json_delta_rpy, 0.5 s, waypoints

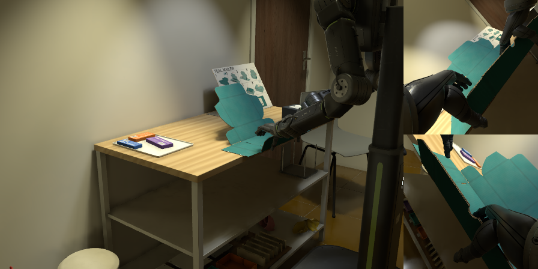R 325 -17 811, 4 -1 -100, 95 32 4, 75, tips 13 -3 104, 18 84 105, 2 86 104, -11 84 102, -24 84 88. L 321 174 848, 46 -20 -87, -79 35 -50, 72, tips 13 3 105, 18 -81 105, 4 -82 105, -10 -82 102, -24 -83 89. Base. Camera -521 1587 1339, 62 -73 -27, -76 -64 -1

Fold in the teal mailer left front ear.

{"right": {"position": {"x": 8.9, "y": -15.3, "z": -3.6}, "rotation": {"roll": -1.7, "pitch": 7.7, "yaw": 21.3}, "grip": 0.71, "thumb": {"thumb_x": -0.2, "thumb_y": 12.8, "thumb_z": 1.0}, "index": {"index_x": -0.4, "index_y": -6.8, "index_z": 0.9}, "middle": {"middle_x": 1.3, "middle_y": -5.9, "middle_z": 1.7}, "ring": {"ring_x": 0.0, "ring_y": -7.4, "ring_z": 0.0}, "little": {"little_x": 0.2, "little_y": -6.8, "little_z": 2.5}}, "left": {"position": {"x": 0.7, "y": 0.1, "z": -0.3}, "thumb": {"thumb_x": 0.1, "thumb_y": 0.2, "thumb_z": -0.1}, "index": {"index_x": 0.0, "index_y": -0.2, "index_z": 0.0}, "middle": {"middle_x": 0.0, "middle_y": -0.2, "middle_z": 0.0}, "ring": {"ring_x": -0.1, "ring_y": 0.2, "ring_z": -0.1}, "little": {"little_x": 0.7, "little_y": 0.0, "little_z": -0.4}}, "base": {"forward": 0.0, "left": 0.6, "turn_left": 0.0}}
